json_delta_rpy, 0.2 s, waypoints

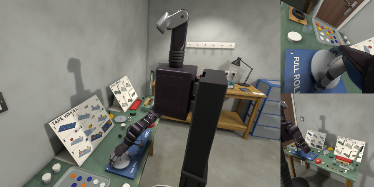R 263 146 34, 1 1 -100, 57 82 2, 81, tips 13 -16 100, 18 97 99, 3 96 102, -11 96 99, -24 88 86. Base. Camera -87 598 686, 43 -82 -38, -89 -46 1

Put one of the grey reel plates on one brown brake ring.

{"arm": {"position": {"x": 0.1, "y": -0.2, "z": -3.5}, "rotation": {"roll": 0.1, "pitch": 0.0, "yaw": 0.0}, "thumb": {"thumb_x": -1.8, "thumb_y": 7.8, "thumb_z": 2.2}, "index": {"index_x": -1.5, "index_y": -8.3, "index_z": 2.9}, "middle": {"middle_x": 1.0, "middle_y": -6.0, "middle_z": 1.0}, "ring": {"ring_x": 2.0, "ring_y": -3.0, "ring_z": 1.0}, "little": {"little_x": 0.0, "little_y": 0.3, "little_z": -0.9}}, "base": {"forward": 0.0, "left": -0.1, "turn_left": 0.0}}
